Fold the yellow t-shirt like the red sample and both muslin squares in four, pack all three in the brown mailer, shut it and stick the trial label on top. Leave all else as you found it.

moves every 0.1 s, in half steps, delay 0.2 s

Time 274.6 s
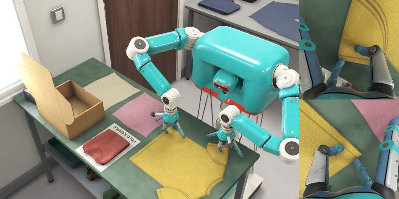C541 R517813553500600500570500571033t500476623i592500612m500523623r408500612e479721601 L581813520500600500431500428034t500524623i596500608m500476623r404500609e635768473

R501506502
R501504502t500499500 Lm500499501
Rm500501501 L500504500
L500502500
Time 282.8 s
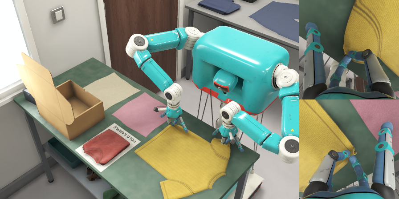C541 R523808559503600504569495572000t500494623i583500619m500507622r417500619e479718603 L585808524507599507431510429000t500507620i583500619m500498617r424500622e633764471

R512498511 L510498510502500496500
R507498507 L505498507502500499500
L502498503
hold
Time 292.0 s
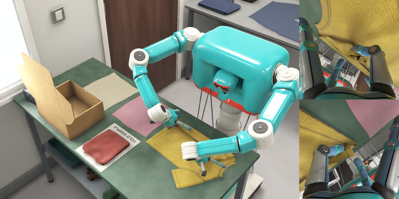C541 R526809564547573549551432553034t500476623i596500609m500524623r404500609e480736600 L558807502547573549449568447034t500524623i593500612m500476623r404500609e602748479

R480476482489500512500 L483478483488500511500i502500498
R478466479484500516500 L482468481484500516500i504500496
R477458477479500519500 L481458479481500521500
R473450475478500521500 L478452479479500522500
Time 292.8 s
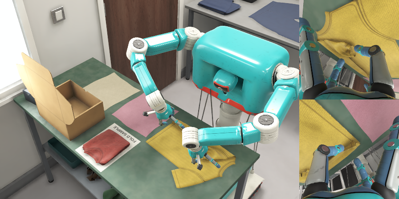C541 R515796554530591530563458565034t500476623i596500609m500524623r404500609e478721603 L548795492530591530437542435034t500524623i592500612m500476623r405500610e604735475

R474460477486500515500 L481462479486500515500
R475464478488500514500 L482466481486500512500
R475466478488500514500 L480466482486500512500
R479468481486500512500 L483468483489500512500
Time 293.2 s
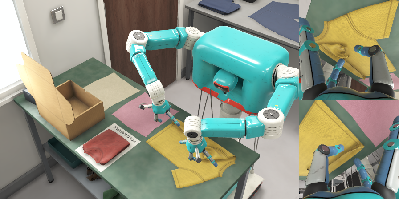C541 R508787548518597518567475569034t500476623i596500609m500524623r404500609e478713605 L543786487517597517433525430034t500524623i592500612m500476623r405500610e606728474

R479470481488500511500 L483468483489500512500
R480472482488500511500 L484470484488500511500
R481474484490502510500 L485474486488500511500
R481476484490500510500 L485474486490500510500
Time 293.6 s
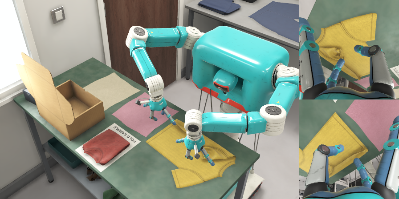C541 R503780543509599508569488571034t500476623i596500609m500524623r404500609e479709607 L539780482508599508431512429034t500524623i592500612m500476623r405500610e607724474

R484478484490500510500 L488478486491500509500
R491486491 L491486491495500506500
hold
R501498502
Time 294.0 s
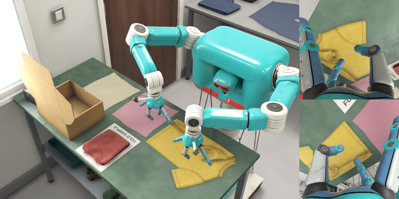C541 R498775539501600500570499571034t500476623i596500609m500524623r404500609e480706608 L535775479501600501430501428034t500524623i592500612m500476623r405500610e607720474

hold
R501498502t500504500m500495500 L503498500t500496500m500504500r499500499
R497506500 L498506497t500495500m500505500
R493516497t500504500m500494500 L490516492t500495500m500505500
R490526497501500502500t500504500m500494500 L482524488t500495500m500505500
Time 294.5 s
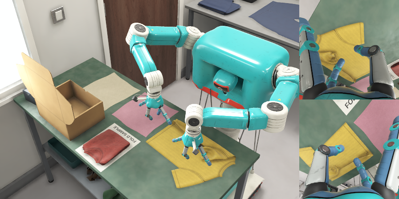C541 R498775539501600500570500571031t500478623i596500609m500522623r404500609e480706608 L535775478500600500430500428031t500522623i592500612m500477623r405500610e607720474

R489532495t500503499m500495498 L480530485t500497499m500505498
R489536495t500513494i498500502m500482490r502500502e500516490 L480536485t500487494i502500498m500519491r501500500
R489540495t500503499i499500500m500494498r501500500 L480540485t500496499i504500496m500505498r499500499
R488544496t500509496i498500502m500486493r502500502 L480542485t500491495i502500498m500513493r501500500
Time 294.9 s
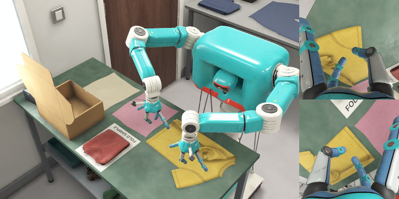C541 R496782538500600500570499571019t500483622i596500609m500516623r404500609e479709606 L531781475500600500430500428020t500516623i592500612m500483622r405500610e603723476

R489546495t500495504i501500499m500508505r499500499 L481546487t500503502i505500496m500497503r497500497
R492548496t500496503i503500497r497500497 L485550489t500505503i503500497m500493504r498500498
R493548497i503500497r497500497 L489548491t500507504r498500498
R497546500 L492546496500502500500i503500497
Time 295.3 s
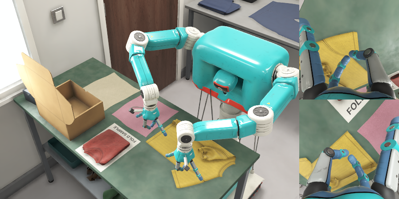C541 R493792536500600500570499571006t500488621i594500611m500508619r406500611e479714604 L526792472500600500430500428004t500510620i592500612m500493619r409500613e598730479

R500544500498498501500i502500498r498500498 L496544498
R500538503 L499540498i503500497
R501534502 L500536500i503500497r496500497
R501528502i502500498r498500498 L501530502
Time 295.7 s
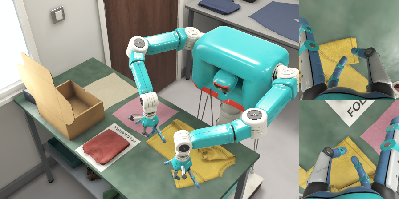C541 R492803536500600500570500572017t500485623i594500611m500515623r406500611e479721602 L525802470500600500430500429017t500516623i592500612m500485623r410500614e595736482

R501520502 L503524500
R501510502 L501510502r497500497
R501502502 Lr497500497
Ri502500498r498500498 Lr497500497
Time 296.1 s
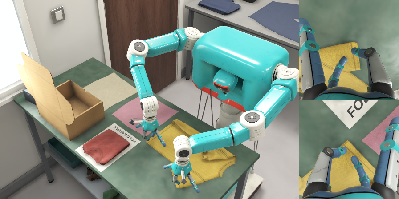C541 R492809536500600500569500572017t500485623i593500611m500515623r407500611e479725601 L525809470500600500430500429017t500516623i591500613m500485623r407500611e594740483

Lr498500498
L503498500
R501502502i502500498r498500498 L502502499
R501508502 L502508499r496500496
R500512500500502500500i504500496r496500496 L500514500
R502514499 L499516498
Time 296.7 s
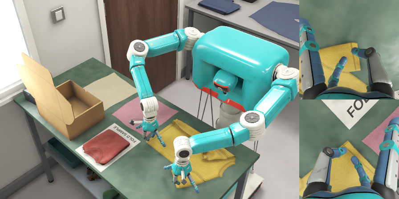C541 R492810536500600500569500572017t500485623i592500612m500515623r408500612e479725601 L525809470500600500430500429017t500516623i591500613m500485623r408500612e594741484

R503514500 L502514499
R501512502 L502510499498498501500
R501506502 L500506500
R501504502 L501506502
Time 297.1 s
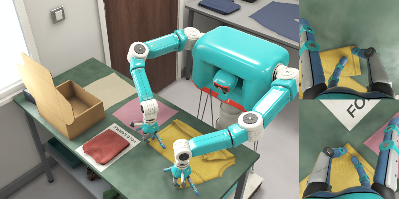C541 R492813536500600500570500571017t500485623i592500612m500515623r408500612e479727600 L524813470500600500430500429017t500516623i591500613m500485623r408500612e593743485

Lm500499501
Rm500502501
Rt500499500
hold
Rm500503501 L500502500t500501501m500498502
hold
Rt500499501m500503502 Lm500497502
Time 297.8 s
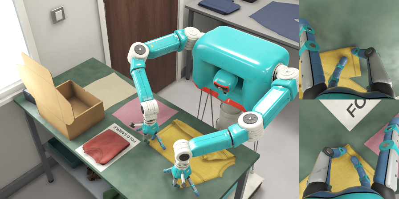C541 R492814536500600500570500571016t500485623i592500612m500514622r408500612e479728600 L524814470499600499431499428016t500515623i591500613m500485622r408500612e593744485

Rm500503502 L503504500
Lm500497501
Rm500504502 Lt500502500
hold
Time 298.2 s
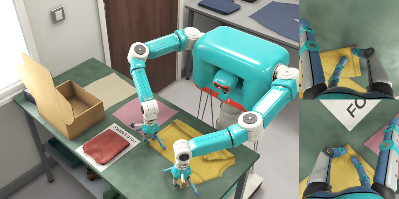C541 R492814536500600500570500571016t500485623i592500612m500515622r408500612e479728600 L524814469500600499431499428016t500515623i591500613m500485623r408500612e593743485

hold
Rt500498501 Lm500496502
L500502500
Rm500505503 Lt500501501
hold
Lm500496502
Rt500503501m500499502 Lt500497500i505500496m500502501
